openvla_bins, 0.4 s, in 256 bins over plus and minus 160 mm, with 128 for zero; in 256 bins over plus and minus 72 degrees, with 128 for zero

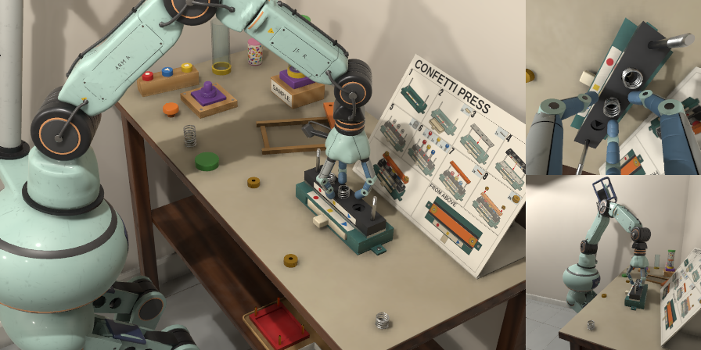R 171 27 1712, -1 80 59, 85 -30 42, 50, tips 0 -33 146, 28 17 147, -29 16 146. Camera 1895, 0 -81 -59

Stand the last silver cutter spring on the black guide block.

128 123 124 128 128 128 90 128 128 128 128 128 128 128 128 128
